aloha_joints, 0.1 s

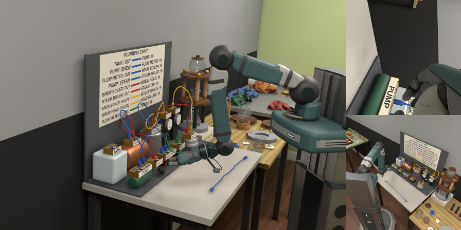R joints 16 66 127 -84 -63, 527 -161 108, 49 -70 -52, 86 49 15, 10, tips 17 29 107, 18 65 108, 6 44 74. Torso joints 779. Base. Camera 965 1376 777, -26 -93 -27, -97 25 6
[0.285, 1.154, 2.215, -1.470, -1.092, 0.11, 0.017, 0.029, 0.107, 0.018, 0.065, 0.108, 0.006, 0.044, 0.074, 0.779, 0.000, 0.000, 0.000]

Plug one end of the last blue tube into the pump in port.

[0.308, 1.123, 2.287, -1.426, -0.857, 0.11, 0.017, 0.029, 0.107, 0.018, 0.065, 0.108, 0.006, 0.044, 0.074, 0.779, 0.000, 0.000, 0.000]
